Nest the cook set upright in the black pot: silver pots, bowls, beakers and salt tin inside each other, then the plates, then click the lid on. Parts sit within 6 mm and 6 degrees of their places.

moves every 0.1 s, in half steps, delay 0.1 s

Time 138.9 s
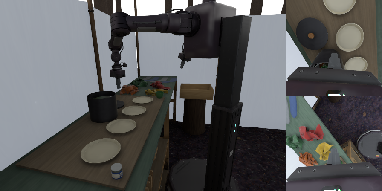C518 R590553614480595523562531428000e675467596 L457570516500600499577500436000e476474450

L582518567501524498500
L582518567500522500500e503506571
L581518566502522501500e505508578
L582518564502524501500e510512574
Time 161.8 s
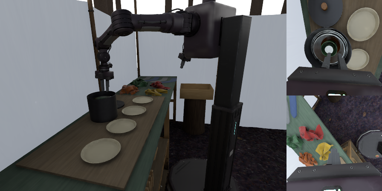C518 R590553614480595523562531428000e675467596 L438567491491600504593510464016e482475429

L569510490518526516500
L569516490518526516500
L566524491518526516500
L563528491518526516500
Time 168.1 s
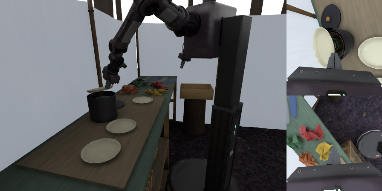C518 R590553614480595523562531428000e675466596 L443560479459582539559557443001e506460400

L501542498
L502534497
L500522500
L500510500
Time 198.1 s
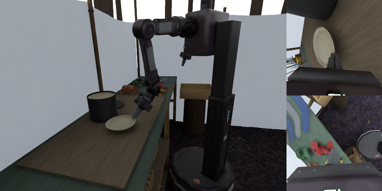C518 R603553656480595524561531427000e688466637 L482604461439571465562570535002e505477453

L503394500501532498500e541402476
L500392503498536499500
L498392506498538499500
L487400513501536498500
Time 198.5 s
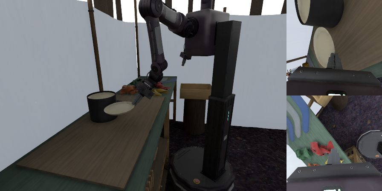C518 R603553656480595524561531427000e688466637 L483578461435573481571568519002e514454447

L474410520501536498500
L451434533500536497500
L428460543500534497500
L416484549500534497500
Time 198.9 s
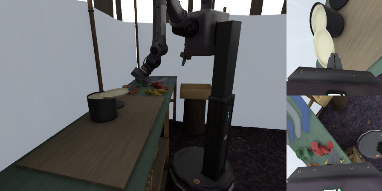C518 R603553656480595524561531427000e688466637 L476559466434575500575566498002e525432452

L411498552502536497500
L414504552502536497500
L419502548500532497500
L439498539500524500500
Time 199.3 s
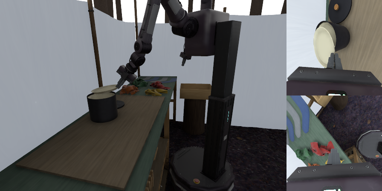C518 R603553656480595524561531427000e688466637 L457558478439577518574564478002e522433453

L462496526502518501500
L483496512
hold
hold
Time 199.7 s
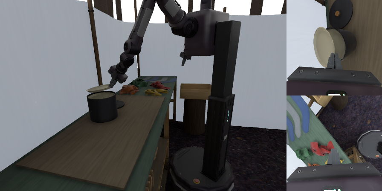C518 R603553656480595524561531427000e688466637 L446558484443578527571563468002e519437453

hold
hold
hold
L504498501
hold
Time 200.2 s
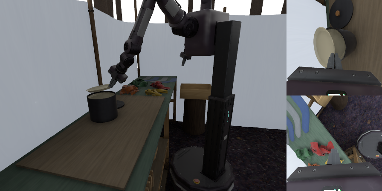C518 R603553656480595524561531427000e688466637 L447558484443578527571563468002e519437453

L504496501
hold
hold
hold
L501514498500500503500
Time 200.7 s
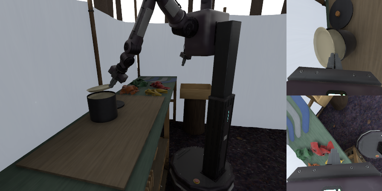C518 R603553656480595524561531427000e688466637 L447558484443578527571563468002e519437453

L502532497
L502542497500502503500
L502544497
L503534500
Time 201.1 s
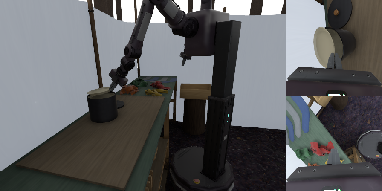C518 R603553656480595524561531427000e688466637 L447565484442577527570564467002e515442452

L503520500
L503506500
hold
hold
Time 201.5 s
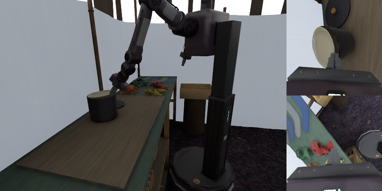C518 R603553656480595524561531427000e688466637 L447570484442577527569564467002e513447452

hold
L503500500498500499512
hold
hold
hold
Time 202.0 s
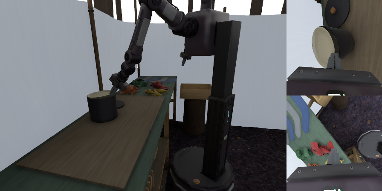C518 R603553656480595524561531427000e688466637 L447570484442577527570564467002e513447452

hold
hold
hold
L508498496
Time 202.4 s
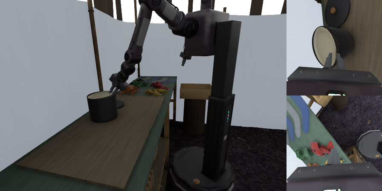C518 R603553656480595524561531427000e688466637 L447570484442577527570564467014e513447452

L515498494
L517496491
L516490492
L517474495
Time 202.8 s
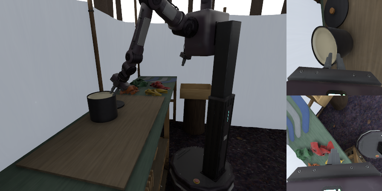C518 R603553656480595524561531427000e688466637 L449570483442577526570564467014e513446452

L515460494
L512456494
L511462496
L507476498
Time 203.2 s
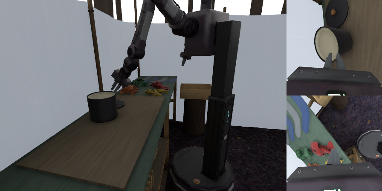C518 R603553656480595524561531427000e688466637 L452563482442577526570564467014e517439453

hold
hold
hold
hold
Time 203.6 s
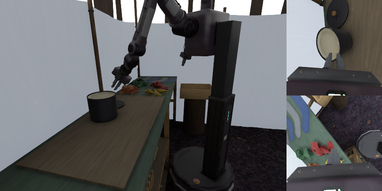C518 R603553656480595524561531427000e688466637 L452560481442577527570563467014e519436453

L499498512497504500540
L493498528492510501540
L489498547487518500540
L485500562483524499540
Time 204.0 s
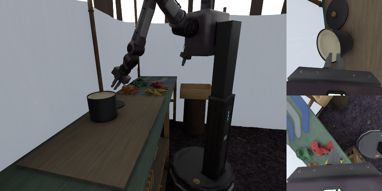C518 R603553656480595524561531427000e688466637 L451560484443578526568563462014e518436454

L483500568480526500540
L481500569479526501532
L481498569479528501500
L481498569478528498500
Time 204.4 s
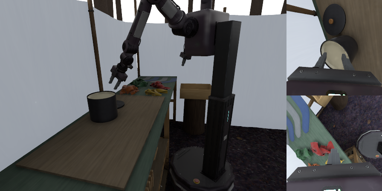C518 R603553656480595524561531427000e688466637 L447561499448582525559556441057e514439455

L480500571478528498500
L480500571479528501500
L480504568479526501500
L481508566480526500500
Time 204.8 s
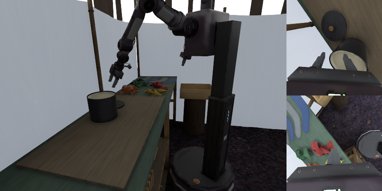C518 R603553656480595524561531427000e688466637 L442561515454586522544544421060e507448457

L484512556483524499500
L485516544486520502500
L488520539486518502500
L490532535484520500500
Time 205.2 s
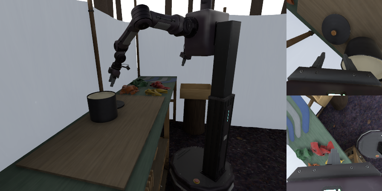C518 R603553656480595524561531427000e688466637 L437564529457589518528532410060e502469457

L492546539480524500500
L491556544480528500500
L494562541480528500500
L495566532479528501500
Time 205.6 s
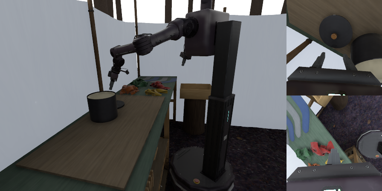C518 R603552656480595524561531427000e688466637 L435573536460591513514520403060e502500465

L495566526479528501500
L495568519483522502500
L497570513489516501500
L499560507494510501500
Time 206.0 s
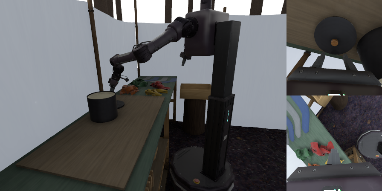C518 R603553656480595524561531427000e688466637 L433590543463593506491503400060e501510477

L500542503
L503522500
hold
hold
